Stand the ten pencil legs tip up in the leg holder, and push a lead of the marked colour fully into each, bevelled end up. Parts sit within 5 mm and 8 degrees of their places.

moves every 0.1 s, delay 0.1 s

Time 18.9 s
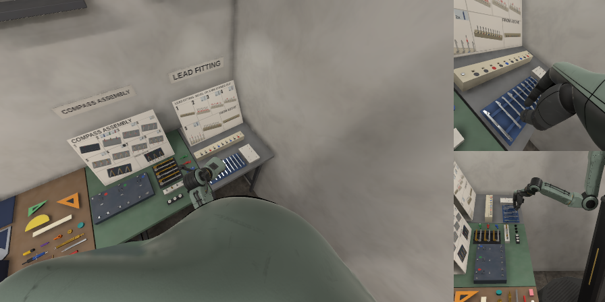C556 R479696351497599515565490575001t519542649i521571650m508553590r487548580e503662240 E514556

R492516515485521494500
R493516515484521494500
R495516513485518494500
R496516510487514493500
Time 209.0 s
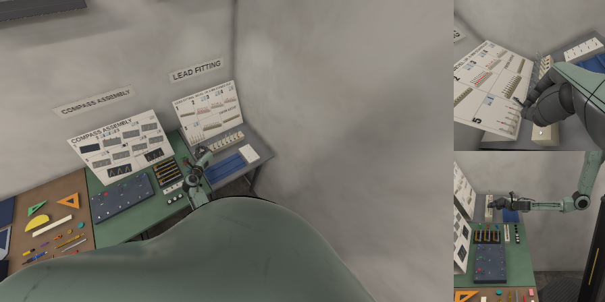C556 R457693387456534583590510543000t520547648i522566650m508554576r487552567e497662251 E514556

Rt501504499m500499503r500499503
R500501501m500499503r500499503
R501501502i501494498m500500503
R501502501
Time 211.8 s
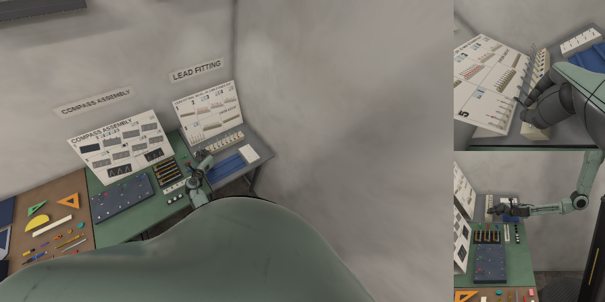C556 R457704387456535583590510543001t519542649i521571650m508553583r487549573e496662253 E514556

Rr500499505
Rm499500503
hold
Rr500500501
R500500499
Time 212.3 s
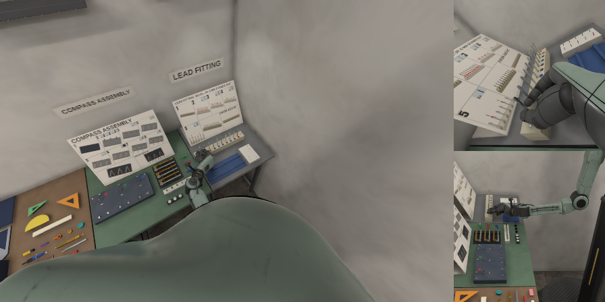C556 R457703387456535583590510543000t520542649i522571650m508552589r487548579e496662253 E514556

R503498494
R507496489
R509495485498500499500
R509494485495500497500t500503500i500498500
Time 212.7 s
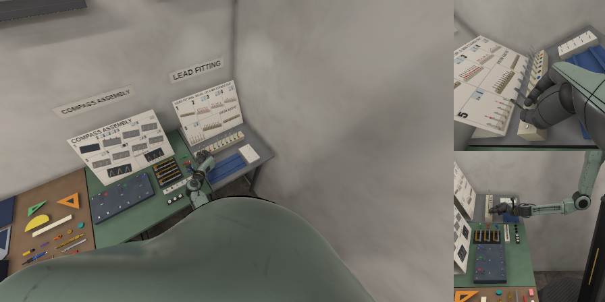C556 R459702384456535583590510543000t520542649i522571650m508552589r487548580e497662250 E514556

R504493492490500493500t500506500i501494500
R499494500485500491500
R495494505482500489500t500506500i501494500
R494494505479500487500t500503499i500496499
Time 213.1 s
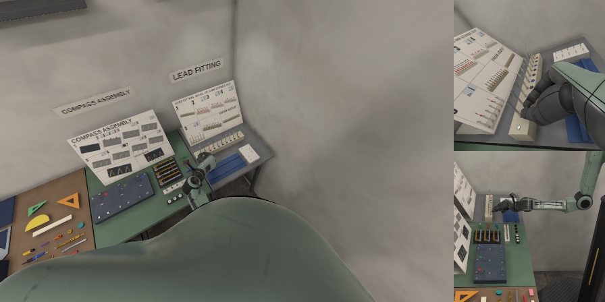C556 R461701381461553575591507541000t520547649i522566651m507552589r487548580e499662248 E514556

R494493505477500486500t501508497i501491497m500500498r500500497
R493493506475499485500t501511496i502488496m501500496r500500496
R493494506474499485500t501512496
R494495506478500487500m500500496r500500497
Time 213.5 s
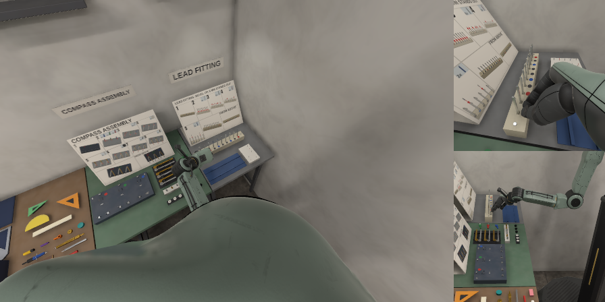C556 R459699382476583551592502540000t519549648i523563650m508552586r487548576e491661261 E514556

R496496508484500490500i501489496m500500496r500500497
R500497512490500494500m500500496r500500497
R507498516m500500496r500501497
R518499518m500500496r500501497
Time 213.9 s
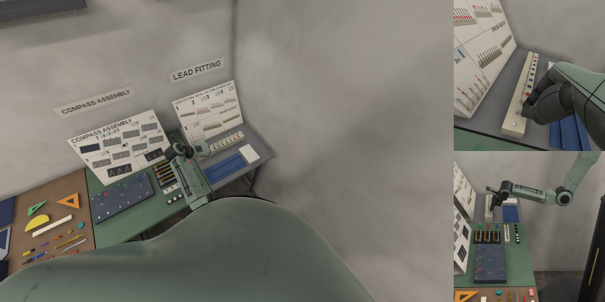C556 R459698385487594532592499540000t519549648i522563650m508552581r487548573e483656275 E514556

R528500519500500500500m500500496r500501497
R532500519m500501497r500501497
R532500520
R531500519m500501499r500501498
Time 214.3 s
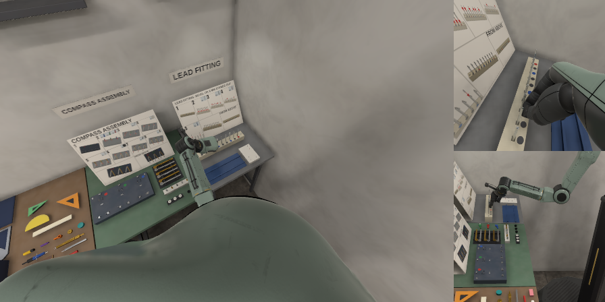C556 R471698393487594532592499540000t519549649i522562650m508553576r487550569e485655280 E514556

R531499520r500502499
R532499519
R532500519
R532499520
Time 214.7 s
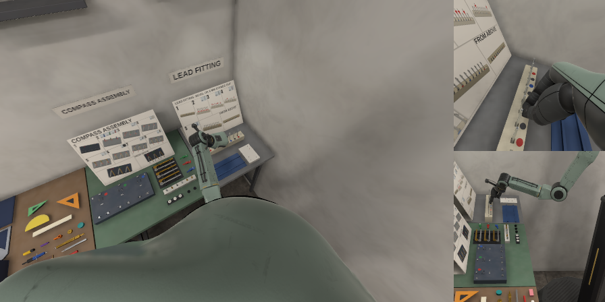C556 R485698402487594532591500540000t518549648i522561650m508554576r487552567e489654285 E514556

R532500520
R531500519
R531500518t503511497
R532499520
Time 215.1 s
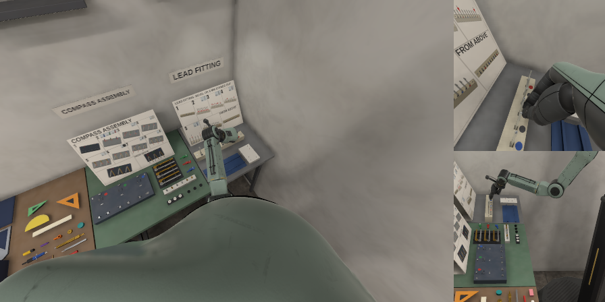C556 R498698410486594532591499540000t517549648i522562650m508554576r487552567e493651290 E514556

R532500519
R531500519
R529500516
R523498508
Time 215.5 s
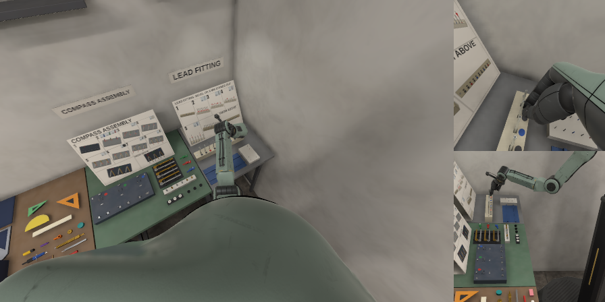C556 R512698419486594532591499540000t517549649i522562650m508554576r487552567e497648298 E514556

R518496498
R514495491
R511495489
hold
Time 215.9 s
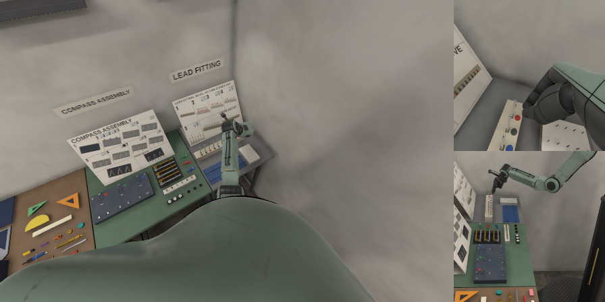C556 R520697418487594532592499540000t517549649i522562650m508554576r487552567e500647298 E514556

R501500498
hold
hold
hold
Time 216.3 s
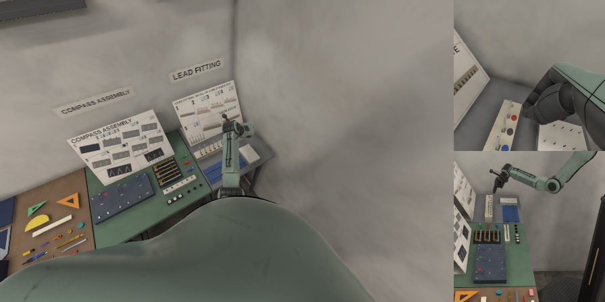C556 R521696417487594532592499540000t517549649i522562650m508554576r487552567e501648296 E514556

R500497497501496499500
R501494493502491497500
R501489488504483495500
R501484484506477493500
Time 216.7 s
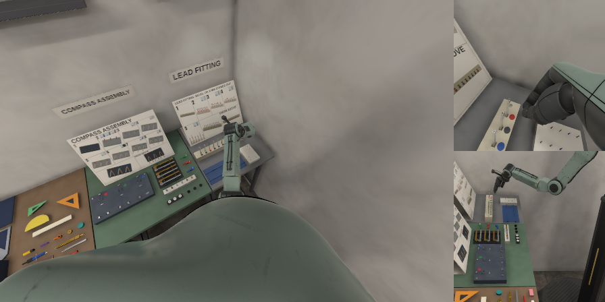C556 R521694415487594533587495549000t517549649i522562650m508554576r487552568e501650293 E514556

R501482482506475492500
R502482482506475492500
R502484484506475493500
R502485485506476493500
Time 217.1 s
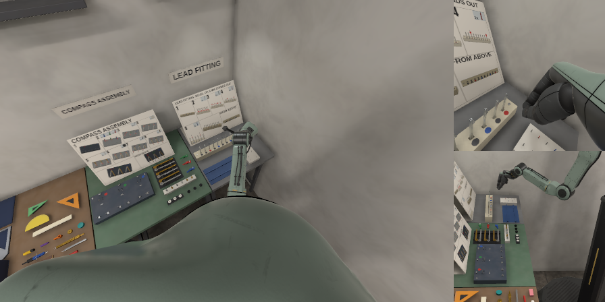C556 R521687407485592535562481576000t517549649i522562650m508554576r487552567e504656279 E514556

R502485486506477493500
R502485486506477494500
R502486485506478494500
R503486486506477493500
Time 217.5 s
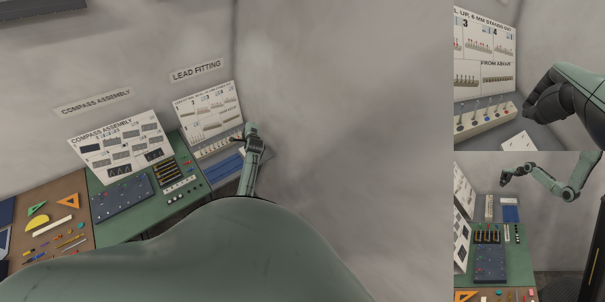C556 R522680401482591538529468590000t517549649i522562650m508554576r487552567e506659271 E514556

R503486486506477493500
R504486486506476493500
R504486485506475492500
R505485484507474491500
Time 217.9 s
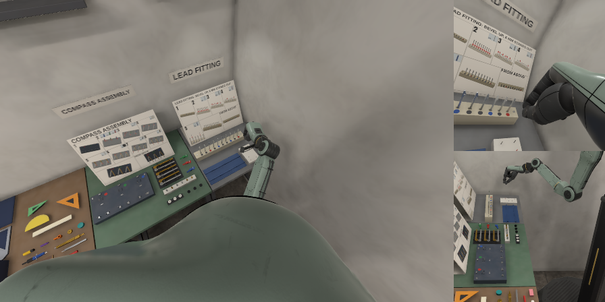C556 R523674395480589540492458590000t517549649i522562650m508554576r487552567e510659268 E514556

R505485484509473489500
R506485485510474486500
R507487485512476484500
R507488486513478483500
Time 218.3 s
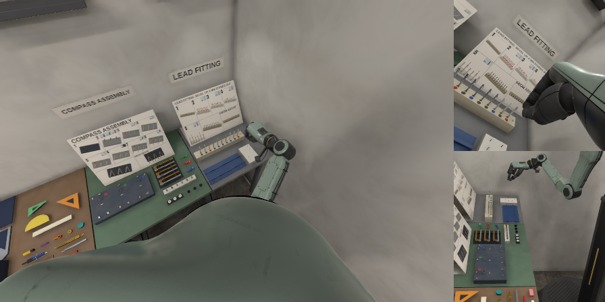C556 R526667388482587546450452572000t517549649i522562650m508554576r487552567e515658271 E514556

R507489487515480482500
R507491488516482481500
R508493488517483480500
R508494488517484480500
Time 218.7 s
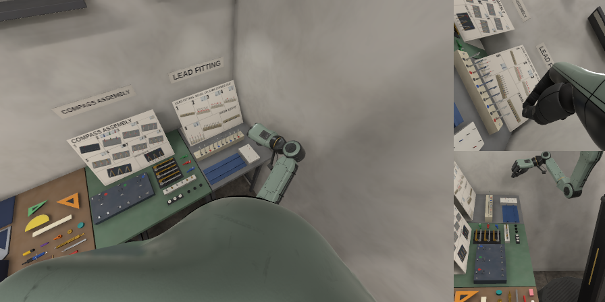C556 R529662383490578562420457542000t517549649i522562650m508554576r487552567e517657271 E514556

R508494489517485481500
R509494490516486482500
R507496493513489485500
R504498496508493491500
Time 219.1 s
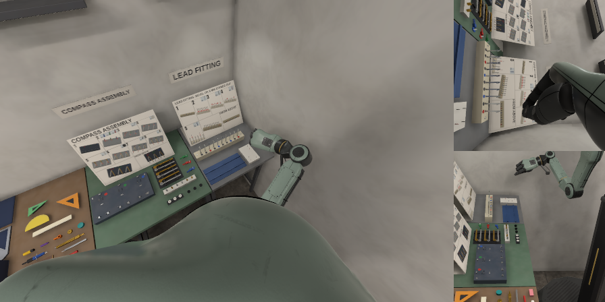C556 R533658379495561579404475513000t517549649i522562650m508554576r487552567e518658269 E514556

R502499498504496495500
hold
hold
hold
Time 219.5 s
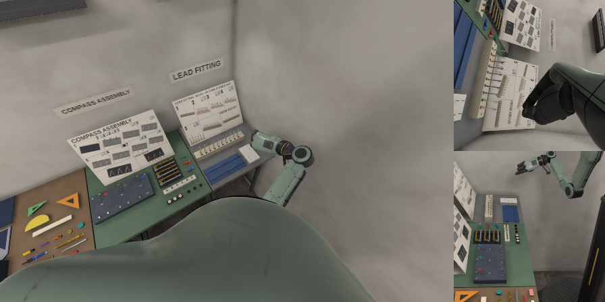C556 R534657378495557582402481507000t517549649i522562650m508554576r487552567e519658269 E514556

hold
Ri501491497
Rt502500500i499504501m500500501
Rt501478504i498524504m500499505r500499502
Rt501463504i496550501m500500507r500497507
Rt502455501i498552497m500501509r500497509
Rt502466497i500533495m500499508r500499507
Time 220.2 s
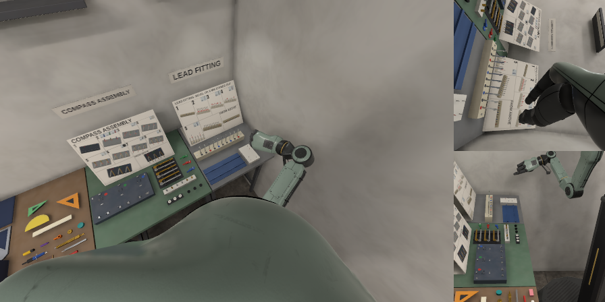C556 R534658378495557582402481507023t518529653i520590654m508553581r487550570e519658269 E514556

Rt501474495i501515496m500499506r500499506
Rt500484496
Ri500503499
hold
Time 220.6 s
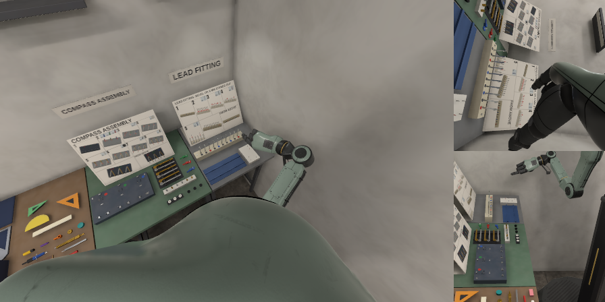C556 R534658378495557582402481507078t520490648i520624649m508552589r487548580e519658269 E514556

Rt500506501i500492502
Rt500510501i500488502
Rt500512501i500487501
Rt499511500i500490500
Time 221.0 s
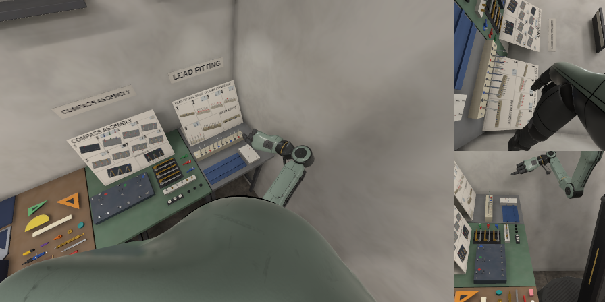C556 R534658378495557582402481507072t520494649i520617650m508552589r487548580e519658269 E514556

Rt499510500i500490500
Rt500510499i500490496
Rt500509495i500490490
Rt501510488i501491486
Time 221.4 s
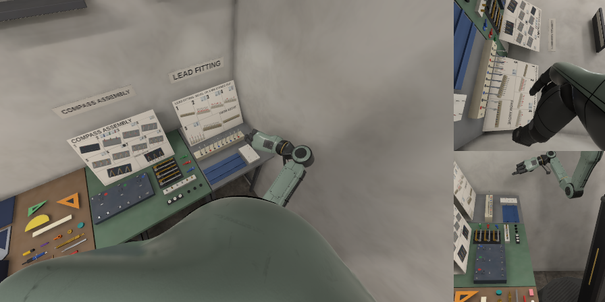C556 R534658378495557582402481507050t519508649i520602649m508552589r487548580e519658269 E514556

Rt502510484i502492485
Rt501507487i502491490
Rt501506492i502491496
Rt501508496i501490499
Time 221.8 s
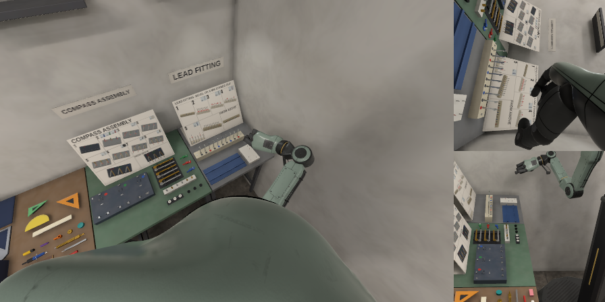C556 R534658378495557582402481507030t521521633i522589631m508552589r487548580e519658269 E514556

Rt501509498i501490500
Rt500508499i501490500
Rt500506500i501495500
Rt500506500i501495500
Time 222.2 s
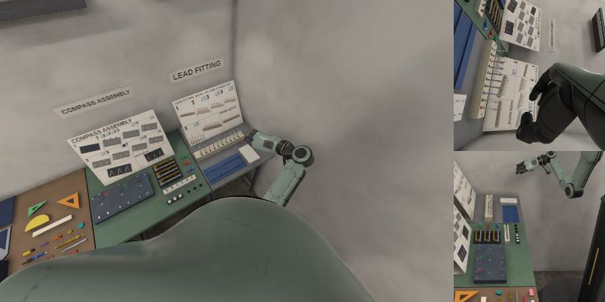C556 R534658378495557582402481507014t522531629i524576631m508552589r487548580e519658269 E514556

Rt500508500i500496500
Rt500508500
Rt500499499i500498499r500500499
Rt500496500i500499500r500501500
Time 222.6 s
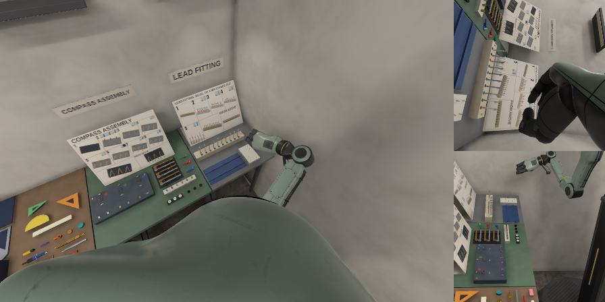C556 R534658378495557582402481507002t522540629i524570631m508552589r487548580e519658269 E514556

Rt500499500
Rt500503500
Rt500505500
Rt500501499i500499499
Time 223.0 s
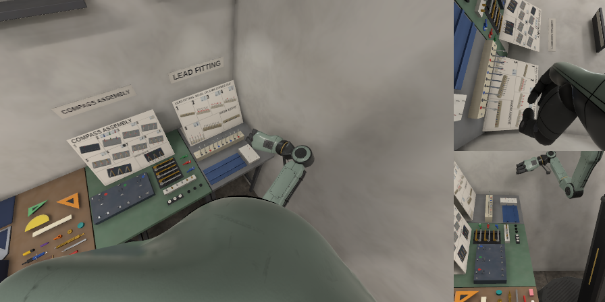C556 R534658378495557582402481507003t522539629i524570631m508552589r487549580e519658269 E514556

Rt501500500i500500501r500499500
Rt500499500i500499500
Rt500503499i500498499m500500499r500500499
Rt500502500i500501499m499500500
Ri500501500m500500501
R500501500t500501501m500500501
R500504500r500500501e501505501
R500510500e501511501
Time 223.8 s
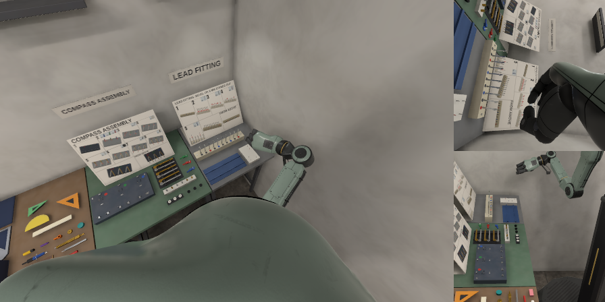C556 R534658378495557582402481507000t523543628i524570630m508552590r487549579e519658269 E514556

R500516500e501517501
R500521500e500520500
R500526500e499521499
R500525500e499520499
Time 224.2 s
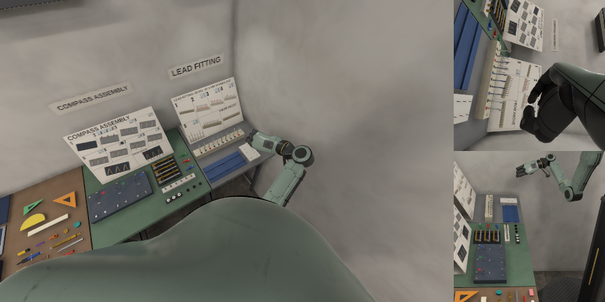C556 R534658378495557582402481507000t523543629i524570630m508552590r487549580e519658269 E514556

R500522500e500520500
R500520500e500520500
R500518500e500520501
R500518500e501520501
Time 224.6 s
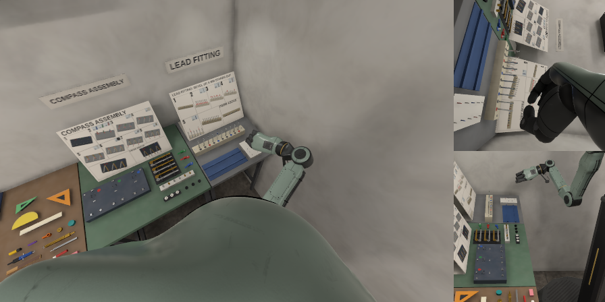C556 R534659378495557582402481507000t523543629i524570630m508552590r487549580e519658268 E514556

R500521500e500521500
R500521500e500521500
R500521500e500521500
R500520500e500521500
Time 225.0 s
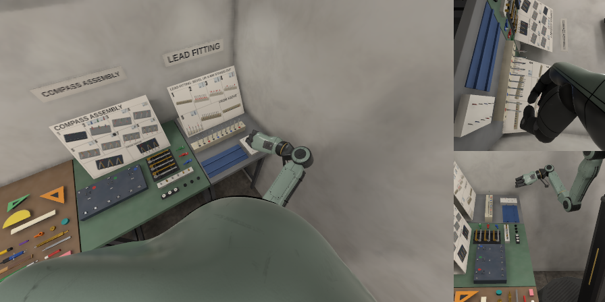C556 R534659378495557582402481507000t523543629i524570630m508552590r487549580e519658268 E514556

R500520500e500521500
R500520500e500521500
R500518500e501520501
R500514500e502519502
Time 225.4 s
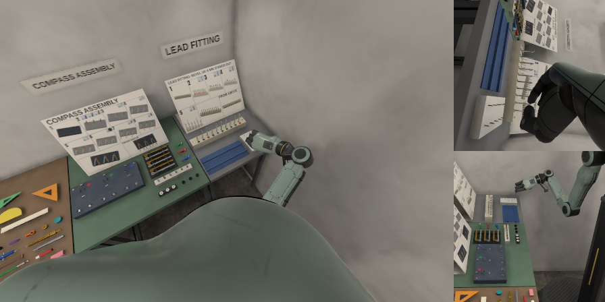C556 R534659378495557582402481507000t523543629i524570630m508552590r487549580e519658268 E514556

R500507500e501511502
hold
hold
hold
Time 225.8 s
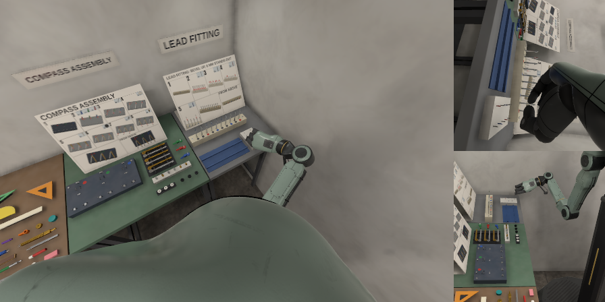C556 R534657378495557582402481507000t523543629i524570630m508552590r487549580e519658269 E514556

hold
R500506501504500500500
R499512503510500500500
R499520505516500499500
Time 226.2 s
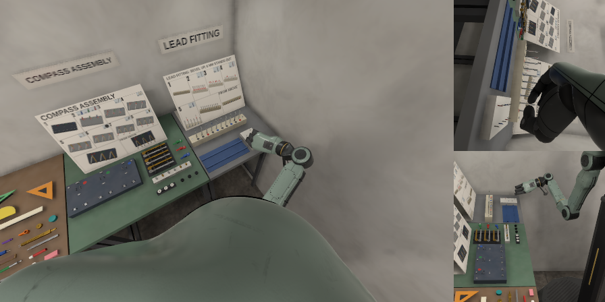C556 R534659379494553585402480506000t522543629i524570630m508552590r487549580e518658268 E514556

R499526506521500499500
R500526504519500499500
R501522501513501499500
R500514499507501499500
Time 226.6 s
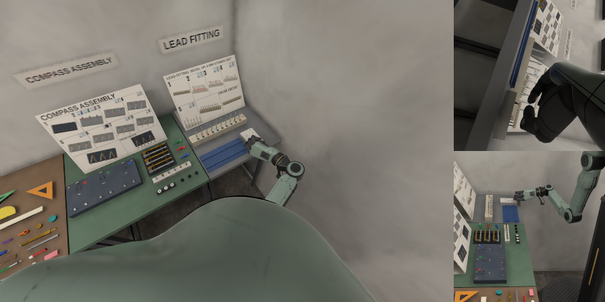C556 R534668381495529596402481500000t522543629i524570630m508552590r487549580e514660262 E514556

R500506499503500499500
R500501500
hold
hold
R500502500
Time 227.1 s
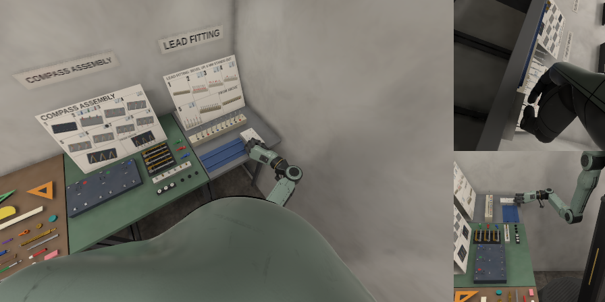C556 R534670381495524597402482500000t522543629i524570630m508552590r487549580e513660261 E514556

R500504501
R500505501
R500506501
hold
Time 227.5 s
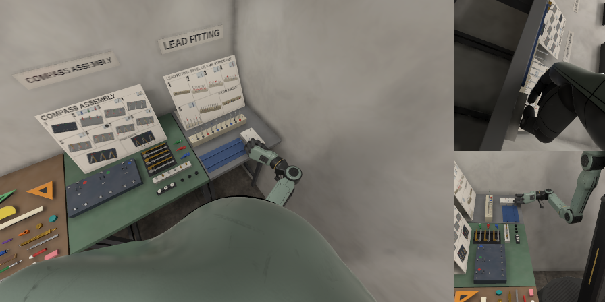C556 R534672381495524597402482500000t522543629i524570630m508552590r487549580e513660261 E514556

R500502500
hold
Rt501503500i500496500
Rt501504500
Rt501504500i500495500
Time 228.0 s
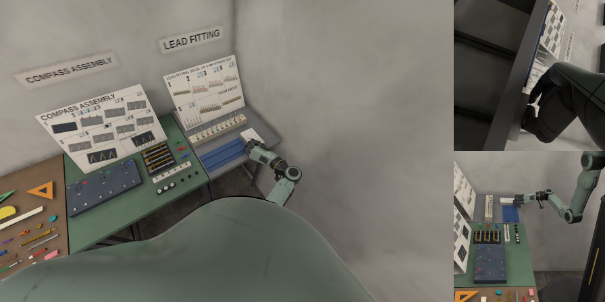C556 R534673381495524597402482500000t521544628i524569631m508552590r487549580e513660261 E514556

Rt501504500i500495500
R499501500t501504500
Rt501501499i500498499m500500499r500500499
Rt502503498i501497498m500500497r500500497
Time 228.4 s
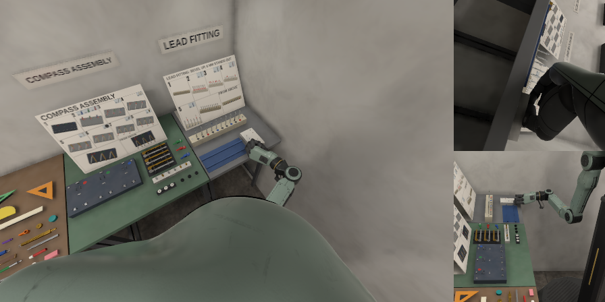C556 R534673381495524597402482500000t521548629i525564631m508552590r487549580e513660261 E514556

Rm500500496r500500496
Ri501497498m500500496r500500496
R500500500m500500496r500500497
R500497500m500500496r500500497
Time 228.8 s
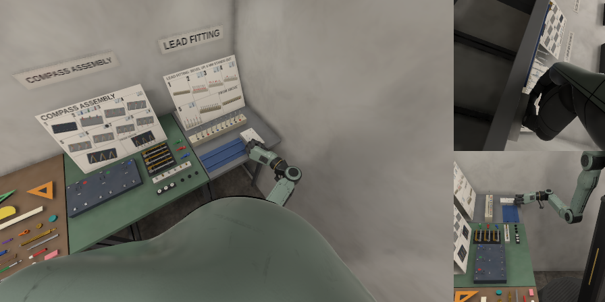C556 R534673381495524597402482500000t521549628i525563631m508552585r487549576e513660261 E514556

R499490500498500500500m500500497r500501497
R499481501496500500500i500499500m500500497r500501497
R497476509494500501500t500502499
R493475520491500501500m500501500
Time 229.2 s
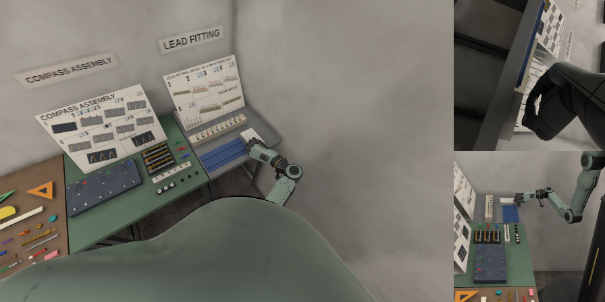C556 R534668381495527596402482500000t522549628i526562630m508553581r487550572e514660261 E514556

R489476533490500501500m500500501r500500501
R485476542490500501500
R483477546489500501500
R483477547489500500500t501503499i500498499
